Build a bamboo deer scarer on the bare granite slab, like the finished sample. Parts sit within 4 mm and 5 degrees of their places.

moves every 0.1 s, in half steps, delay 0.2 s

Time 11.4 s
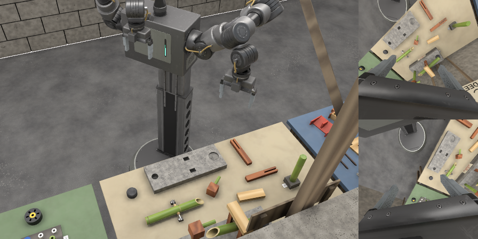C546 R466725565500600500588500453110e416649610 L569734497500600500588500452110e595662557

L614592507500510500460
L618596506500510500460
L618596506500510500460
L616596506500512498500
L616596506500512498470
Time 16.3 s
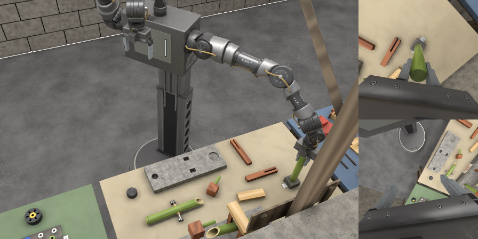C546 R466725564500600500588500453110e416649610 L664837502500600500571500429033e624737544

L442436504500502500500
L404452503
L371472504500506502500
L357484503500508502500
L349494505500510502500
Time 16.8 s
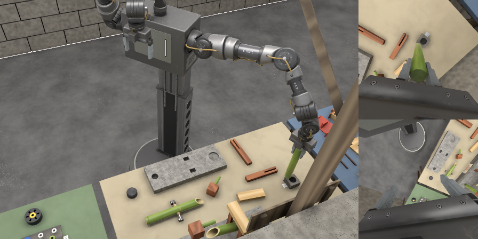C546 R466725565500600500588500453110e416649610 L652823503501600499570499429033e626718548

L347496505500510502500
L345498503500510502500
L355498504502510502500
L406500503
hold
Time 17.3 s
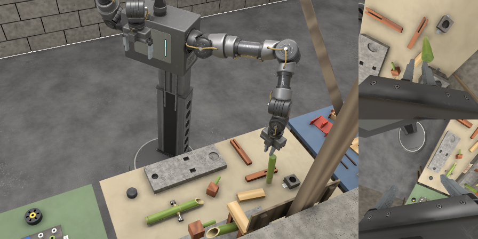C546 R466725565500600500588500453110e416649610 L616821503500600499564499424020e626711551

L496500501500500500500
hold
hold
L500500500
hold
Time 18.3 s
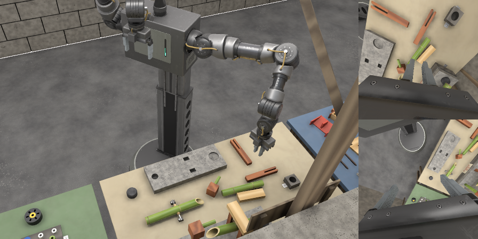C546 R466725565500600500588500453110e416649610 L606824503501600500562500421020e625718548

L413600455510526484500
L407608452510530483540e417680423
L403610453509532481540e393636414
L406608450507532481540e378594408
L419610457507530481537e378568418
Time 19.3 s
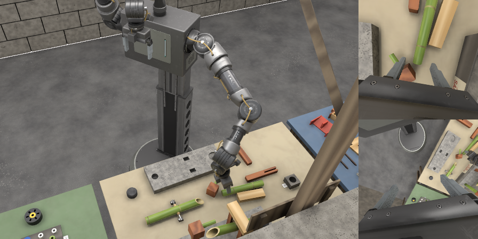C546 R466725564500600500588500453110e416649610 L573869485524597508529501404064e590768518

L502500502
hold
hold
L506524499
L514548502500502500500
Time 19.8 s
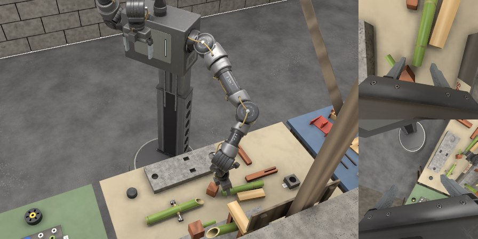C546 R466725565500600500588500453110e416649610 L573872485525597507529500404064e587770518

L517562504
L515554504
L506534501
hold
L500500500
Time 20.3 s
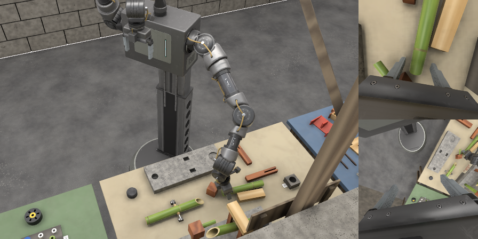C546 R466725564500600500588500453110e416649610 L577883486525596508528500404064e584776519

L500498500498500500460
L502500500500500502460
L500502500500500502460
L500502500500500500460
hold
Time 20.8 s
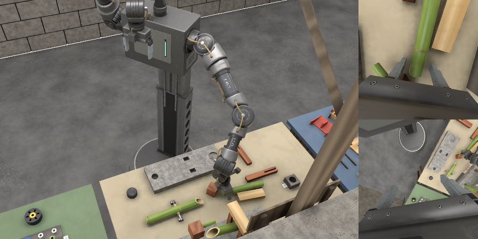C546 R466725565500600500588500453110e416649610 L577883486525597507528500404053e584776519

hold
hold
hold
L500474502
L500446502500500500500
L496408501499500504500
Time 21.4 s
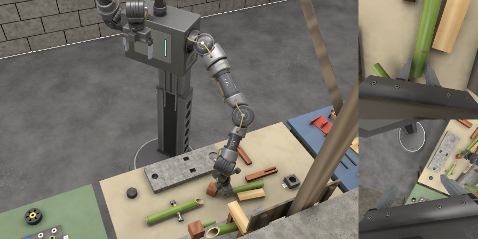C546 R466725565500600500588500453110e416649610 L577884486525597507528500404033e584776519

L488384502497502510500
L472366504495506525500
L453360509491512540500
L427366514489514554500
L405374517488516562500
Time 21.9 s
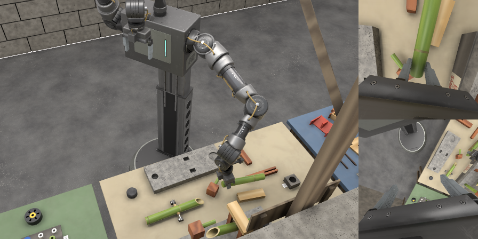C546 R466725564500600500588500453110e416649610 L573859486515599503525499403033e597764521

L384388522491516564500
L368398526491518566500
L357414530493518566500
L349424533493518568500
L343434534495518567500e503500504
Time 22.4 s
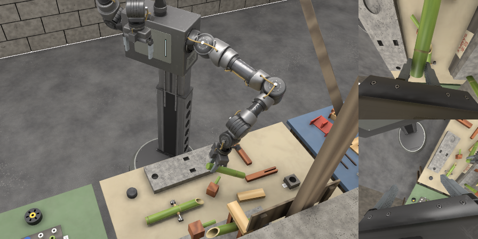C546 R466725565500600500588500453110e416649610 L545831491461592495511500401033e615746533

L341440536497516569500
L342448538499516569500
L340456540501516568500
L342468538501518566500
L348484537502516562500
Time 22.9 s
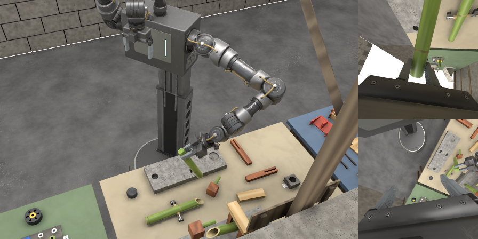C546 R466725565500600500588500453110e416649610 L509817500419559502498500400033e613752532

L373514532503512548500
L402540524503508534500
L443550514502504518500
L473546510
L492528503500500502500
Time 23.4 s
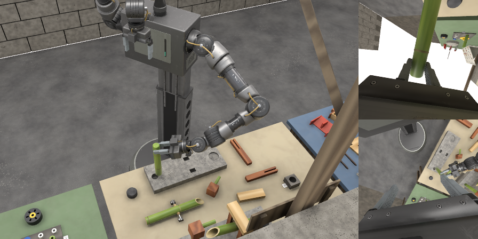C546 R466725564500600500588500453110e416649610 L481821506404527511488500401033e598774528

hold
hold
hold
hold
L500500500
L502504500
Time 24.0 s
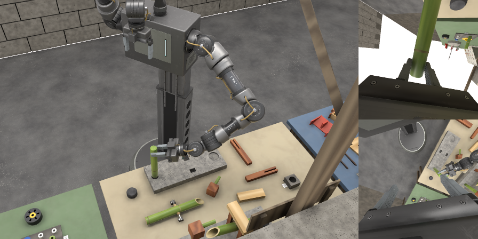C546 R466725564500600500588500453110e416649610 L480825506404526511488500401033e597777529

L502508500
L502512500
L500512500
L500514500
L498512500
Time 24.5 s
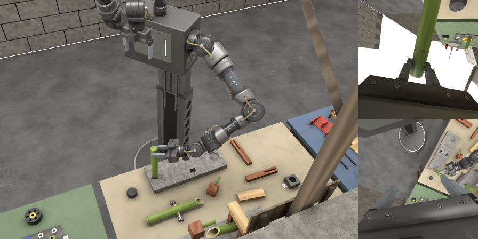C546 R466725565500600500588500453110e416649610 L481826506404526511488500401033e596778529

L500512500
L500512500
L500512500
L500512502
L500512502
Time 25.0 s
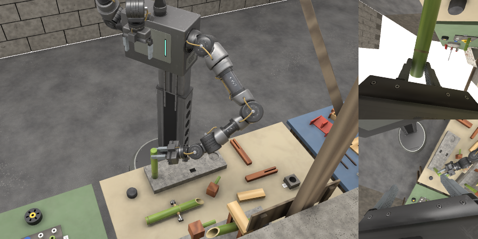C546 R466725564500600500588500453110e416649610 L481829506404526511488500401033e595779529

L500514502
L500514500
L500512500
L500510500
hold
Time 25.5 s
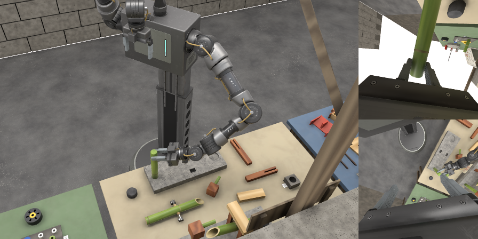C546 R466725564500600500588500453110e416649610 L481833506404526511488500401033e594781529

hold
hold
hold
L500500500
hold
L500500500
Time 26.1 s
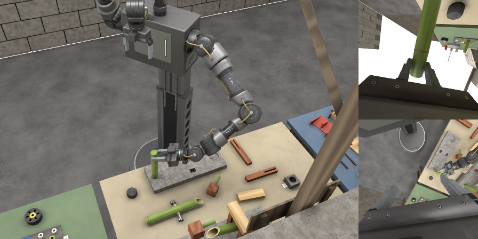C546 R466725565500600500588500453110e416649610 L481833506404526511488500401033e594781530

hold
hold
hold
hold
hold
L500500500500500500521
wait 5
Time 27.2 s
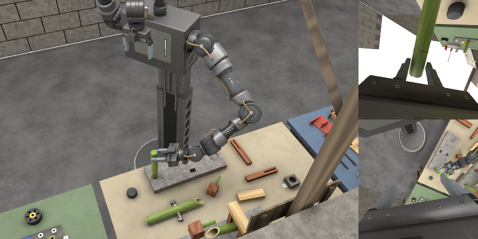C546 R466725565500600500588500453110e416649610 L481833506404526511488500401047e594781530

L502498502
L518496500
L540494495
L557494486497500496500
L559496476497500490500
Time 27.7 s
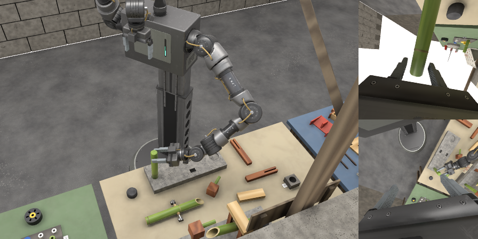C546 R466725564500600500588500453110e416649610 L484833506404526511488500401054e596780530

L542514452496504474500
L516538427494506456530
L485562407492510439500
L464578400488512425500
L440586413485514417500
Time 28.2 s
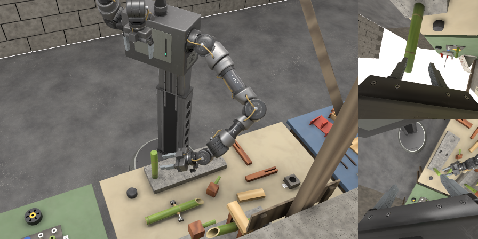C546 R467725565500600500588500453110e416649610 L492837496411544512486499401062e597773527

L421586436482512416500
L403580469485510431500
L390574493487506451500
L394576510492504473500
L405576515
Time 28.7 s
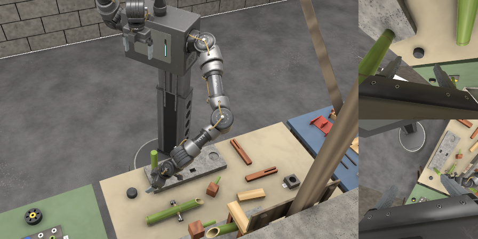C546 R466725564500600500588500453110e416649610 L476856480452587512476500403084e558770507

L433568511
L457554510
L478530503
hold
hold
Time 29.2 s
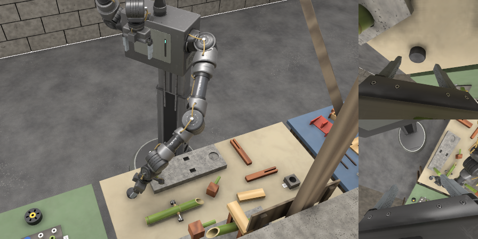C546 R466725564500600500588500453110e416649610 L458872482459591511475500403084e526777511

L500500502
hold
L496510503
L489528506
L481544509
